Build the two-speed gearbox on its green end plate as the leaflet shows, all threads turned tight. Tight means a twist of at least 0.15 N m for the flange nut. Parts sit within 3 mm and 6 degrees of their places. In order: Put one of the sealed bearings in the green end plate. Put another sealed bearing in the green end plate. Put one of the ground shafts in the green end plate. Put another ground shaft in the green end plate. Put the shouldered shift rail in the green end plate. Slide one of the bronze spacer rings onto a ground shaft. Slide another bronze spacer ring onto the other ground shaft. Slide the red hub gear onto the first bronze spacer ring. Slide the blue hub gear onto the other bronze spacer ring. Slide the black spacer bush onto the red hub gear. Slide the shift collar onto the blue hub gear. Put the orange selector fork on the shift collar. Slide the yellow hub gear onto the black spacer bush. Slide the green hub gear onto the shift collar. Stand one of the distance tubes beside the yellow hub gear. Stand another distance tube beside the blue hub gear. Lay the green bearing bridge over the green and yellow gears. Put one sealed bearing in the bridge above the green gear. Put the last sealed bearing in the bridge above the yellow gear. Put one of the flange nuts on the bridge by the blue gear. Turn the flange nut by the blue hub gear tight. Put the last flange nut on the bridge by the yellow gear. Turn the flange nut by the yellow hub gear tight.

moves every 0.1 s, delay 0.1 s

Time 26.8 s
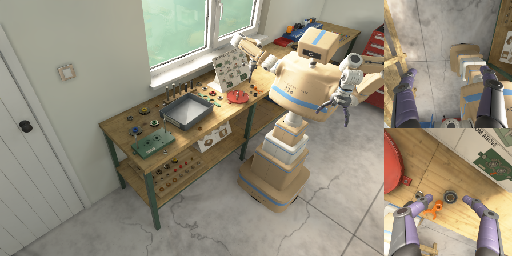C542 R625770712499600500529500596061t500461646i500538647e583676688 L678698490499600500432500573126t500575646i500426647e729635506

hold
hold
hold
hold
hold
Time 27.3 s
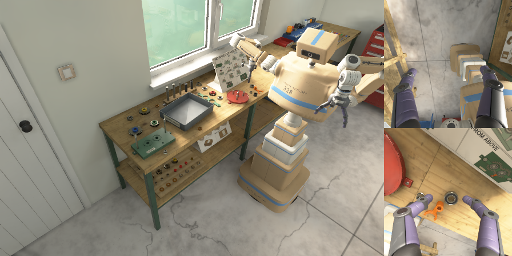C542 R623770711500600500529500596061t500461646i500538647e583676688 L676699489500600500432500573126t500575646i500426647e728635506

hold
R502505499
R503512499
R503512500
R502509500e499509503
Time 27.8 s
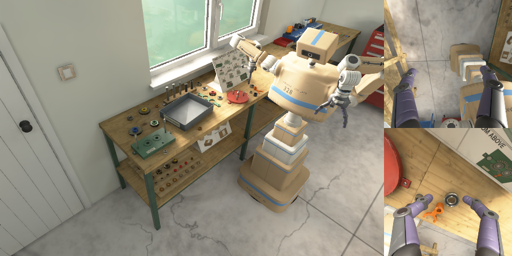C542 R624774711500600500529500596061t500461646i500538647e583677689 L676699489500600500432500573126t500575646i500426647e728635506

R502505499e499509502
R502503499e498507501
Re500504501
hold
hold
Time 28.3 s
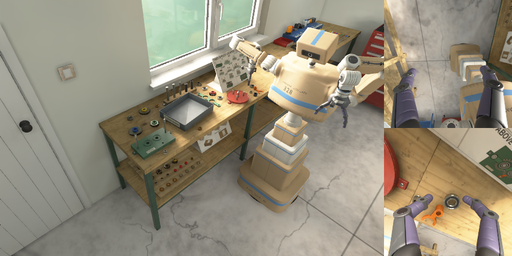C542 R624776711500600500529500596061t500461646i500538647e582681690 L676699489500600500432500573126t500575646i500426647e728635506

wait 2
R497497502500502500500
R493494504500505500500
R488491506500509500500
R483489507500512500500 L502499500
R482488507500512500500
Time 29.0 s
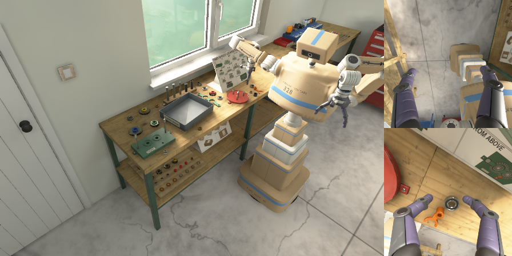C542 R621775712500600500536500593061t500461646i500538647e581678688 L676699489500600500432500573126t500575646i500426647e728635506

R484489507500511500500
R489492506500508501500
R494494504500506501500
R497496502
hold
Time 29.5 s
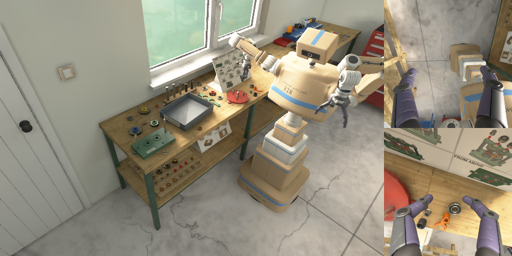C542 R613770716500600500552500585061t500461646i500538647e580673683 L676699489500600500432500573126t500575646i500426647e728635506

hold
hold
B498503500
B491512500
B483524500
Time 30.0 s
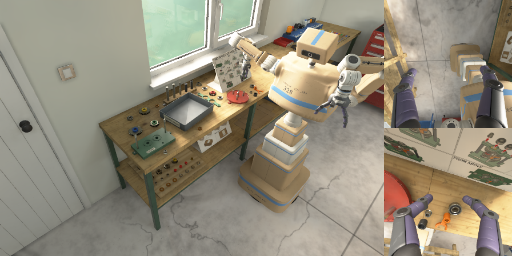C542 R613770716500600500553500585061t500461646i500538647e580673683 L676699489500600500432500573126t500575646i500426647e729635506

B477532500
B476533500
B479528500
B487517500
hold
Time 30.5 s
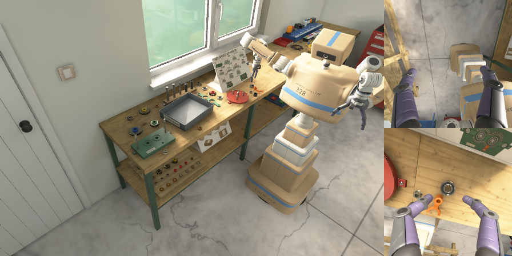C542 R633770712499600500553500585061t500461646i500538647e599673680 L697699485500600500432499573126t500575646i500426647e748635502

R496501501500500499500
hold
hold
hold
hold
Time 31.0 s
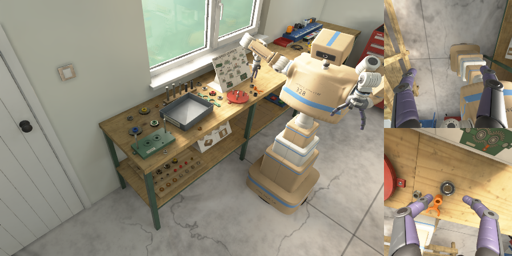C542 R633770712500600500553500585061t500461646i500538647e600673679 L696699485500600500432500573126t500575646i500426647e749635502

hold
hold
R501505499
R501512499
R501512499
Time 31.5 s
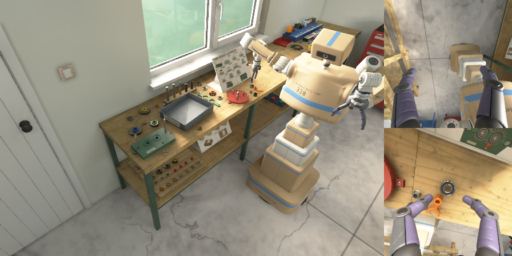C542 R633772712500600500553500585061t500461646i500538647e600673679 L696699485500600500432500573126t500575646i500426647e749635502

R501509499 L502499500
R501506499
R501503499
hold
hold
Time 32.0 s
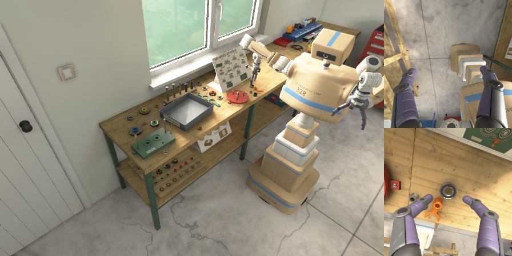C542 R633776711500600500553500585061t500461646i500538647e600676681 L696699485500600500432500573126t500575646i500426647e749635502

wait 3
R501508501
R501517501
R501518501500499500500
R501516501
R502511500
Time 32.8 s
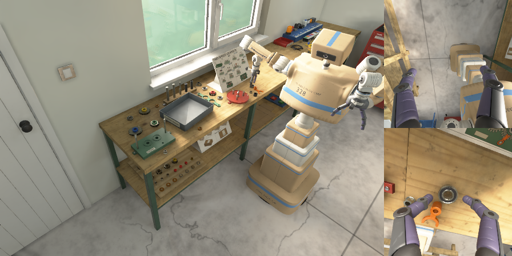C542 R632782712500600500552500585061t500461646i500538647e601679683 L696699485500600500432500573126t500575646i500426647e749635502

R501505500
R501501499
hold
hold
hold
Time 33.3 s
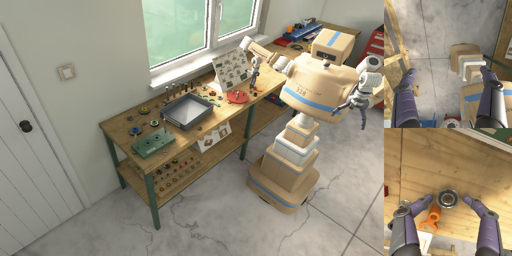C542 R633786712500600500552500585061t500461646i500538647e601681684 L696699485500600500432500573126t500575646i500426647e749635502

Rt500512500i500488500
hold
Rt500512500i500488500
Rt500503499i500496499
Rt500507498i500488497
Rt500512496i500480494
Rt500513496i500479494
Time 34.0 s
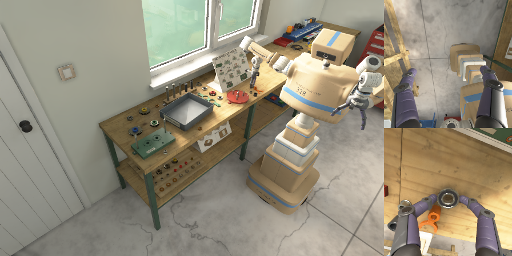C542 R633786712500600500552500585043t500470646i500530647e601681684 L696699485500600500432500573126t500575646i500426647e749635502

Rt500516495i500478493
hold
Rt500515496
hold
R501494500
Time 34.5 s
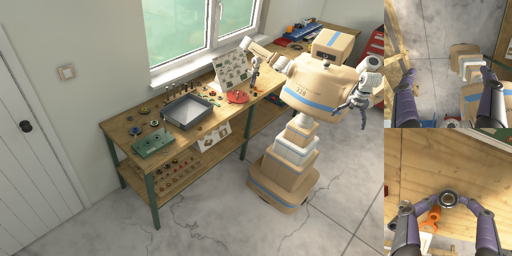C542 R633786712500600500552500585041t500471646i500529646e601681684 L696699485500600500432500573126t500575646i500426647e749635502

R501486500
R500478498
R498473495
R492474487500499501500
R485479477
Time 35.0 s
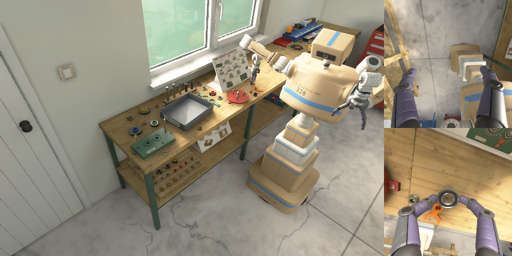C542 R632778711500600500552500585041t500471646i500529646e600676681 L697699485500600500432500573126t500575646i500426647e749635502

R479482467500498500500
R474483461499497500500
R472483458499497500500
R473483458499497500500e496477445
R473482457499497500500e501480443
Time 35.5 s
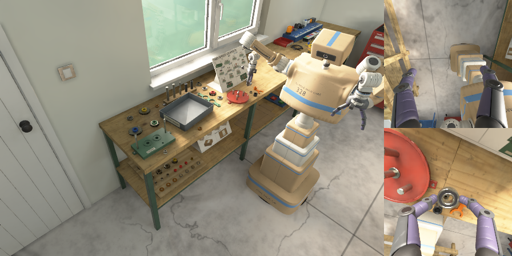C542 R618768690500600501548500588041t500471646i500529646e595664659 L696699485500600500432500573126t500575646i500426647e749635502

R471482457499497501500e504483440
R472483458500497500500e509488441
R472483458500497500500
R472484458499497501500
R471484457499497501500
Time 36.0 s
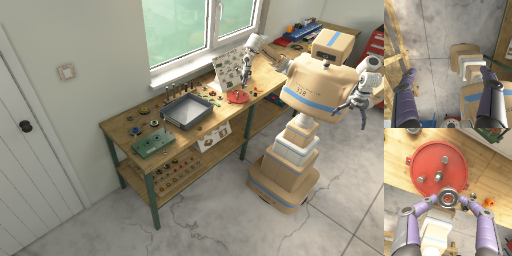C542 R602759667500600501543499590041t500471646i500529646e598655627 L696699485500600500432500573126t500575646i500426647e749635502

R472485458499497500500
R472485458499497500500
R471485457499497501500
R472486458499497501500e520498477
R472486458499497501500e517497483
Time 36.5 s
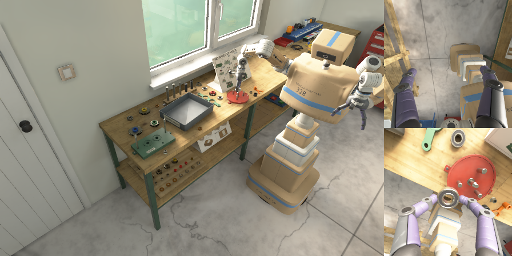C542 R586752643500600501537499593041t500471646i500529646e610655603 L697699485500600500432500573126t500575646i500426647e749635502

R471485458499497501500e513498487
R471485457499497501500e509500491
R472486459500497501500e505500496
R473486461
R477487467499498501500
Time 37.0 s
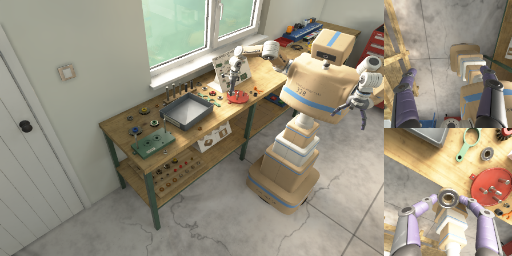C542 R569745619500600501532499595041t500471646i500529646e617654596 L697699485500600500432500573126t500575646i500426647e749635502

R483490475
R489493483499499500500
R494495491
R498497497
hold
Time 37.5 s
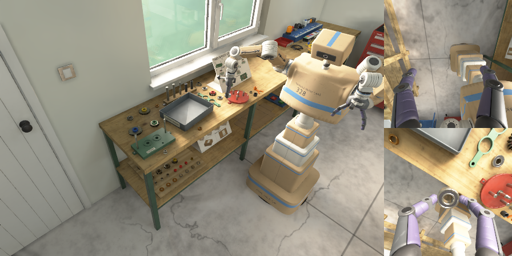C542 R562742609500600501530499595041t500471646i500529646e615654598 L697699485500600500432500573126t500575646i500426647e750635502

hold
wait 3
R501499502
hold
hold
hold
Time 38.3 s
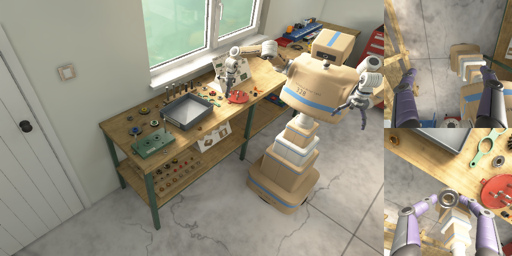C542 R562742609500600500530500595041t500471646i500529646e615654598 L697699485500600500432500573126t500575646i500426647e750635502

hold
B503499500
B507498500
B511498500
B515497500
B518496500
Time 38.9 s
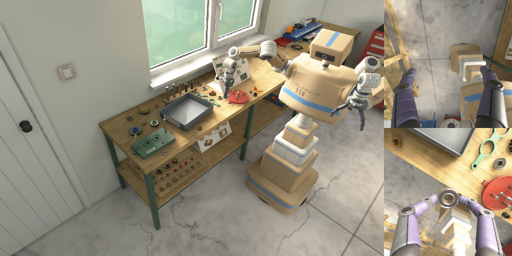C542 R559742607500600500530500595041t500471646i500529646e612655596 L693699483500600500432500573126t500575646i500426647e747635500

B521495501
B525494501
B528493500
B531493500
B534492500
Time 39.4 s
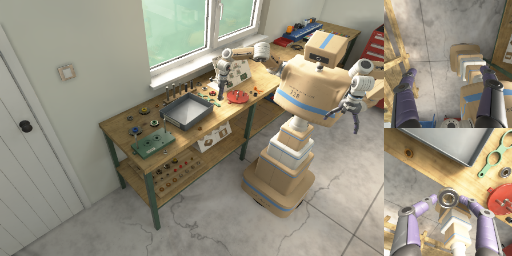C542 R547742600500600500530500596041t500471646i500529646e601654590 L682699476500600500432500573126t500575646i500426647e736635494

B536491501
R501498501 B538491501
B540491500
B543490500
B544490501
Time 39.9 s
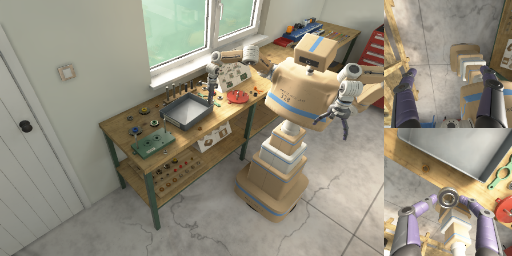C542 R528742589500600500529500596041t500471646i500529646e583654579 L664699466500600500432500573126t500575646i500426647e718635484

B545489501
B546489500
B548489500
B547489501
B549488501
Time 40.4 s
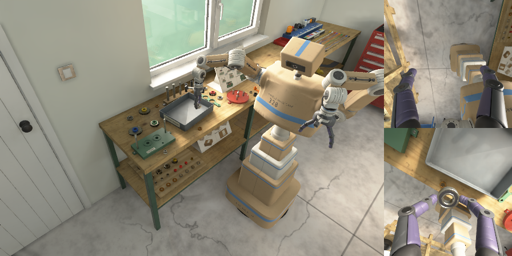C542 R506742576500600500529500596041t500471646i500529646e561654566 L641699453500600500431500573126t500575646i500426647e696635471

B549489501
B548489501
B546489500
B546489500
B544490501
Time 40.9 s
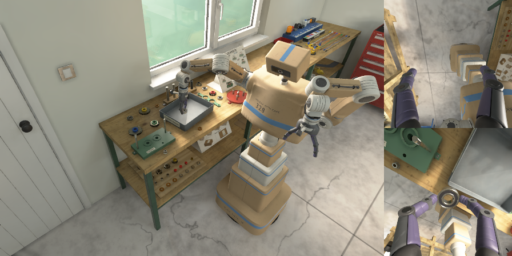C542 R482742562500600500529500596041t500471646i500529646e538654552 L618699439500600500431500573126t500575646i500426647e673635458

B543490501
B542490500
B539491500
B537491501
B534492501
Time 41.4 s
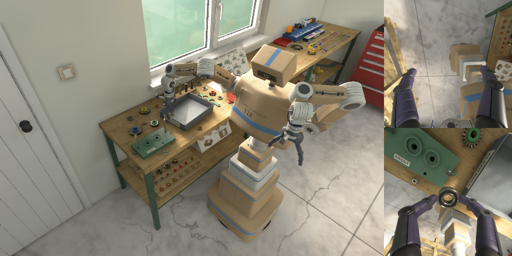C542 R462742550500600500529500596041t500471646i500529646e517654540 L598699427500600500431500572126t500575646i500426647e653635446

B533492500
B529493500
B526494501
B523495501
B519495500
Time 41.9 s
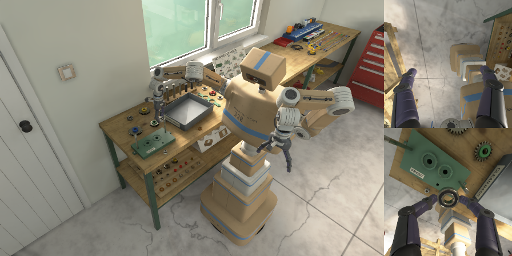C542 R448742541500600500529500596041t500471646i500529646e502654531 L584699419500600500431500572126t500575646i500426647e638635437

B516496500
B512497500
B508498500
B505499500
hold
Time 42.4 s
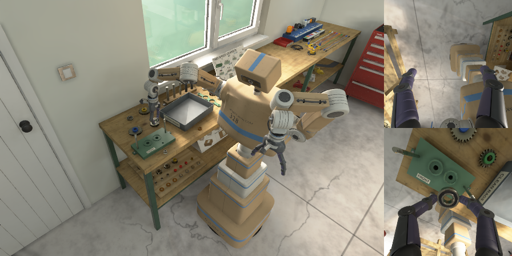C542 R442742537500600500529500596041t500471646i500529646e495654527 L578699415500600500431500572126t500575646i500426647e631635433

hold
hold
hold
hold
R500505501500498500500
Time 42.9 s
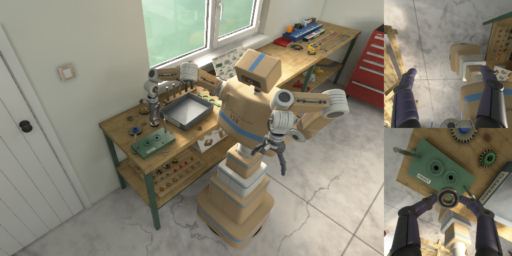C542 R442742537500600500529500596041t500471646i500529646e495654527 L578699415500600500431500572126t500575646i500426647e631635433

R500513503500496500500
R499524504500494500500
R498532505500493500500
R498538506500491500500
R498539506499490500500
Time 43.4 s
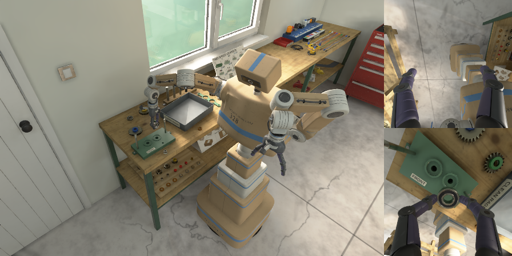C542 R440754539500600501519499598041t500471646i500529646e491661525 L578699415500600500431500572126t500575646i500426647e631635433

R499534506499491501500
R499528505500493501500
R500518503500495500500
R500511502500497500500
R500505501500498501500
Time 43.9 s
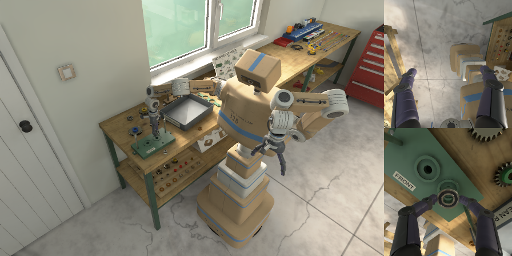C542 R439771541500600500505500600041t500471646i500529646e484673523 L578699415500600500431500572126t500575646i500426647e631635433

R501502501
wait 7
R501498500
hold
hold
R501504500500500499500
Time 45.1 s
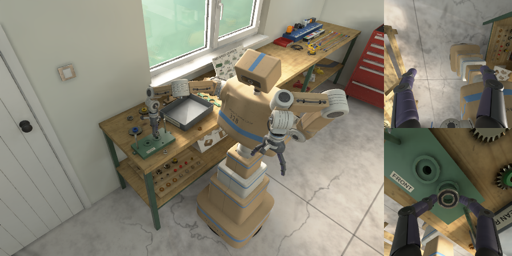C542 R439772541500600500504500600041t500471646i500529646e483674523 L578699415500600500431500572126t500575646i500426647e631635433

R501510499
R501512500
R502510501e497505501
R502506501
R501503500i500477493
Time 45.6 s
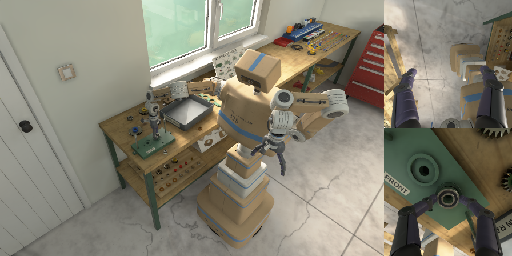C542 R439778541501600500504500600041t500471646i500529646e482678523 L578699415500600500431500572126t500575646i500426647e631635433

hold
R501499501
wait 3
Rt500507498i500488497
Rt500499500i500499500
Rt500498500i500502500
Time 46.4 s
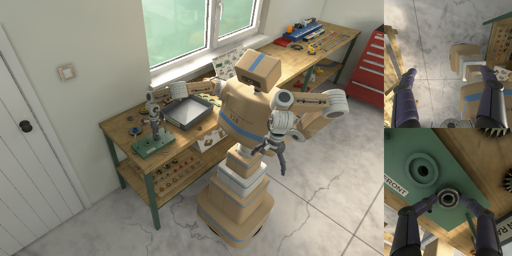C542 R439779541501600500504500600042t500471646i500529646e481678523 L578699415500600500431500572126t500575646i500426647e631635433

Rt500496500i500504500
Rt500494500i500506500
R501499500
hold
hold
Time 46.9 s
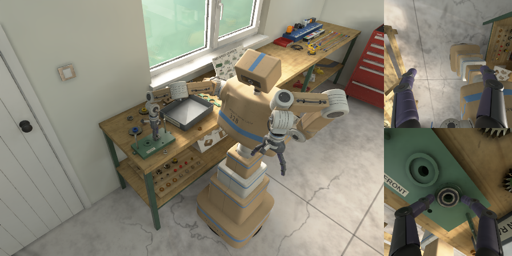C542 R439779541501600500504500600054t500464646i500535647e481678523 L578699415500600500431500572126t500575646i500426647e631635433

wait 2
R501490501t500497500i500503500
R500483502
R495482507501500502500t500498500
R490486513501500504500
R483493520500500507500
